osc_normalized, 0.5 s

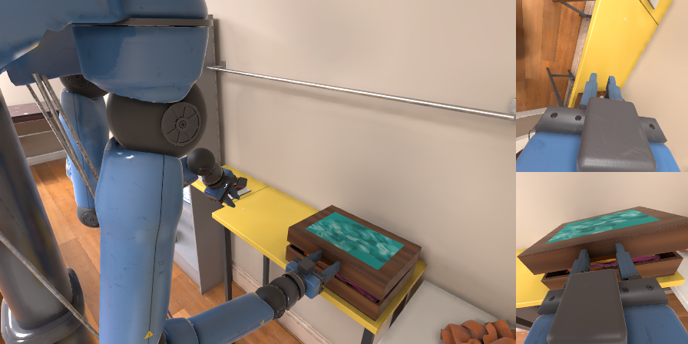R 500 -182 105, 99 8 -7, 8 -100 -1, 50. L 401 141 185, 54 19 -82, 78 27 57, 20. Base. Camera -39 -566 693, 55 71 -44, 79 -61 1

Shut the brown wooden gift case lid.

[-0.010, 0.000, -0.043, -0.002, -0.026, 0.005, 0.05, 0.000, 0.000, 0.000, 0.000, 0.000, 0.000, 0.57, 0.000, 0.000, 0.000]
